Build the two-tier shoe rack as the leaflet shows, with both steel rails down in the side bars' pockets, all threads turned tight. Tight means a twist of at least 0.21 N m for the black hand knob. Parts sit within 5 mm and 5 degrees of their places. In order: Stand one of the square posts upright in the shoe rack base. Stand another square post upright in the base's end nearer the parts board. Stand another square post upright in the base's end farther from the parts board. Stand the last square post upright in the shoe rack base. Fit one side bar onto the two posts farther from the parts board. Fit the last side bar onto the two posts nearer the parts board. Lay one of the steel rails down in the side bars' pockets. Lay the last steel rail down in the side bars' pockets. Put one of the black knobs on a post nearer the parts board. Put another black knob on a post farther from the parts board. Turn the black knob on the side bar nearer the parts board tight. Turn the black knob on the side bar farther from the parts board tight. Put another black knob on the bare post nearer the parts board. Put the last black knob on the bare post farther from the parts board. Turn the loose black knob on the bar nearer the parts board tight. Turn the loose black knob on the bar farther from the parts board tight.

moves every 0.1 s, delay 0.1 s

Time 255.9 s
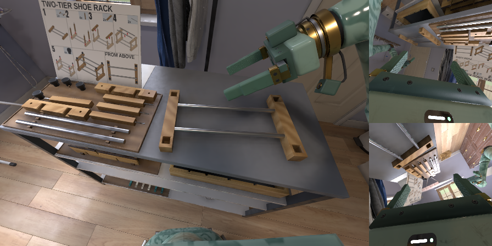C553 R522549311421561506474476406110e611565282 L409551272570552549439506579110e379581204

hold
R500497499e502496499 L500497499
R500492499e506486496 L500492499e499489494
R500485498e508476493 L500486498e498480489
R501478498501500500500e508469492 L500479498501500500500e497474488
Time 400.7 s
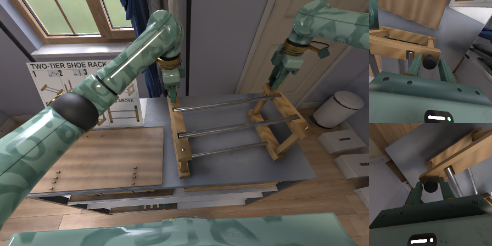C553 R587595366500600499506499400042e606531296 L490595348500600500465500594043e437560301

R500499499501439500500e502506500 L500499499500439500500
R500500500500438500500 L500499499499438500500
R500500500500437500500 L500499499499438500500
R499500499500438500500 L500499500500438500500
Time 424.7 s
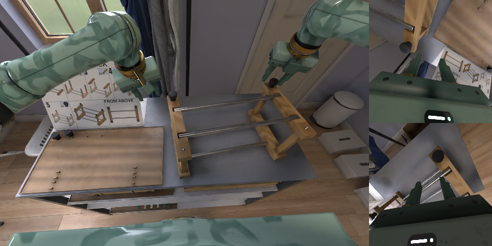C553 R575583353498597526599506486045e621531281 L470588338506596528413519455046e400552293

R486499484509460488497 L485547494501450484500
R486498486509462488500 L485552496503453482500e484538475
R486498486509464487500 L485555496505456481500
R489498488507471489500 L487546496505464484500
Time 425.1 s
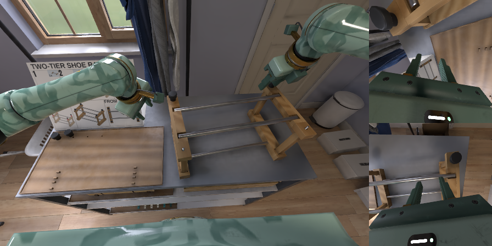C553 R569582347496593537590488541042e625533277 L464608335507593535469536412046e394566283

R492499491505478491500 L490532497503472487500
R496500495503488495500 L495518498501484492500
hold
R500499500500500500500 L500500500500499500500
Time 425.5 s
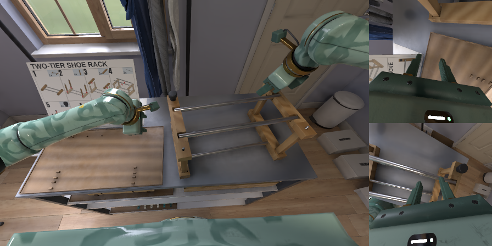C553 R566582344496591542574475562042e626533276 L461620335509591541506541409046e391572278

hold
hold
R500500499
B500504500
B501511500
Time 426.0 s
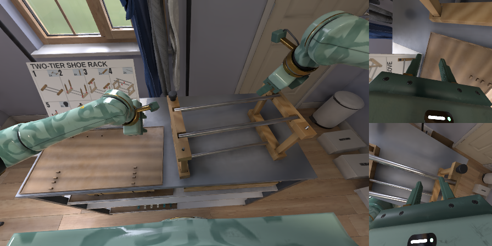C553 R566582344496591542575475562042e625533276 L461620335509591541507541409046e391572278

B502519500
B502527500
B503535500
B503542500
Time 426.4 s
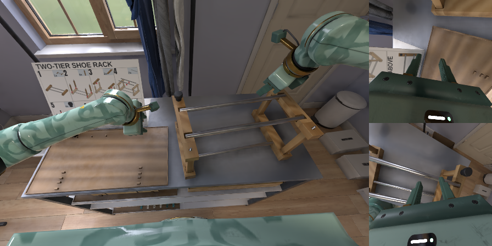C553 R566582344495591542575475562042e623533276 L461620334509591541506541409046e389572278

B504548501
B504554501
B505558500
B505561500
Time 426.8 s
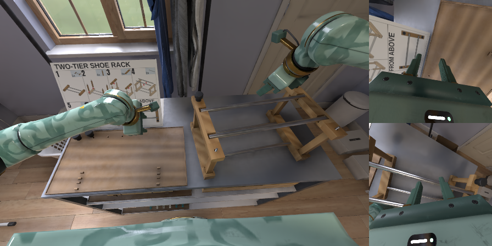C553 R566582344496591542575475562042e622533276 L461620335509591541506541409046e388572278

B505563500
B505566501
B505567501
B505566501
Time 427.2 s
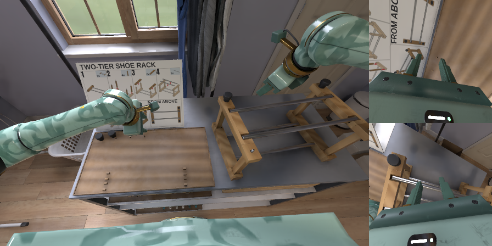C553 R566582344496591542575475562042e622533276 L461619335509591541506541409046e388572278

B505565500
B505562500
B505558500
B505555500
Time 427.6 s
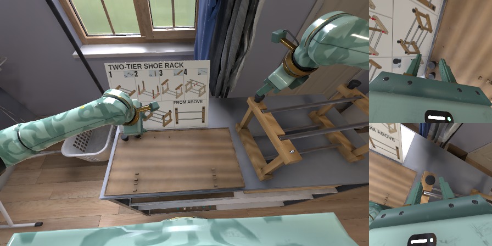C553 R566582344496591542575475562042e623533276 L461620335509591541507541409046e389572278

B504550500
B503543501
B503537501
B503529500
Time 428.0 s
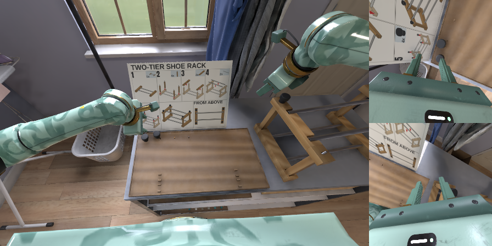C553 R566582344496591542575475562042e624533276 L461620335509591541507541409046e390572278

B502522500
B501514500
hold
hold
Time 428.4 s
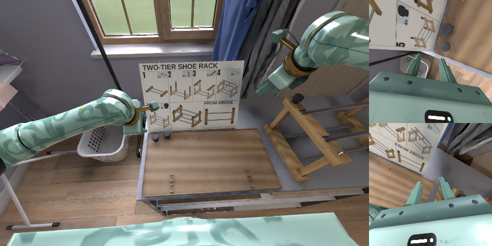C553 R566582344496591542575475562042e626533276 L461620335509591541507541409046e392572278

hold
hold
hold
L504507498493500501500
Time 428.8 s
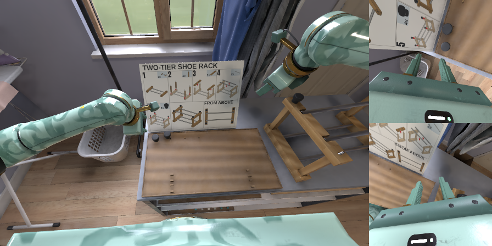C553 R566582344496591542575475562042e625533276 L461620335509591541507541409046e392572278

L509514496485500503500
L513519496479500504500
L514519495476499504500
L512516495479500504500
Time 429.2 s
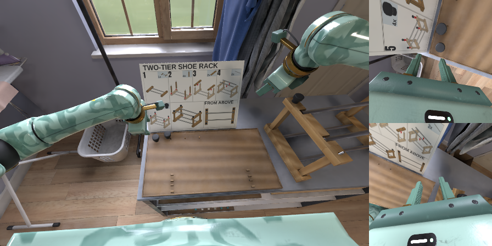C553 R566582344496591542575475562042e625533276 L465626333504598520505519402046e401572286

L509511495485500503500
L506506497491500502500
L502502499
hold
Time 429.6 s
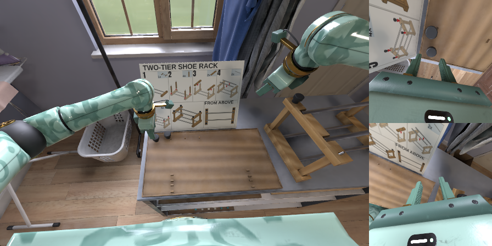C553 R566582344496591542575475562042e625533276 L468630332500600500505500400046e408571290

hold
L500500499
hold
hold
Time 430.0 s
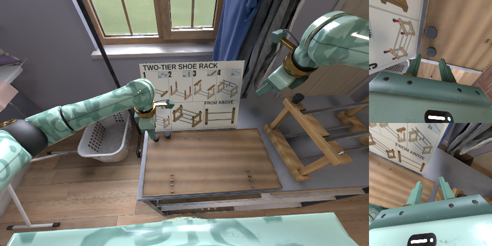C553 R566582344496591542575475562042e626533276 L468630332500600500505500400046e408571290

hold
L501511499
L503522499499501500500
L503524498
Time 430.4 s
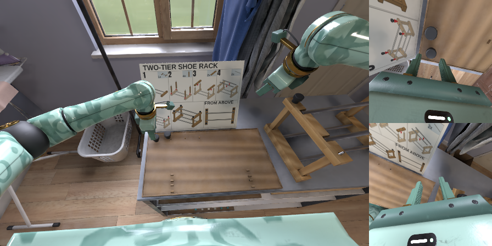C553 R566582344496591542575475562042e626533276 L469635331500600499505499400046e410573289

L502520499
L500517499
L500514499
L500508500
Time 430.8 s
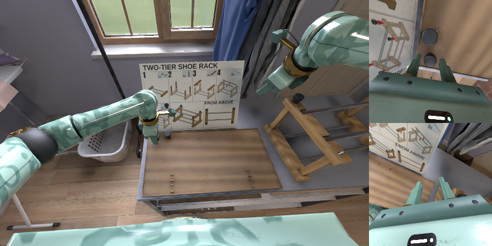C553 R566582344496591542575475562042e626533276 L469642331500600499504499400046e412577288

L500503500
hold
hold
L500500500500500500460
L500500500500500500460
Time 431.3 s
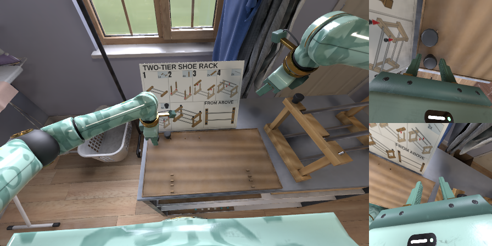C553 R566582344496591542575475562042e626533276 L469643331500600499504499400035e412578288

L500499500500500500466
hold
hold
L500500499
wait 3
R485508498498500500500 L499481500500499500500
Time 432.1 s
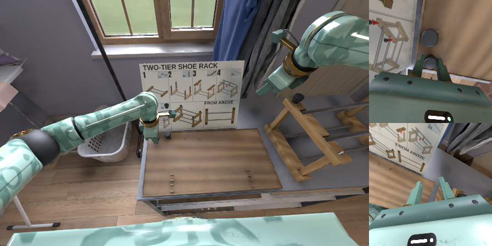C553 R566582344496591542575475562042e626533276 L469643331500600499504499400031e412578287

R468518496495500499500 L495463499501495499500
R451527495493500499500 L479453500503480498500
R443532494492500499500 L461453499505462497500
R439534494492499499500 L450454499505451495500
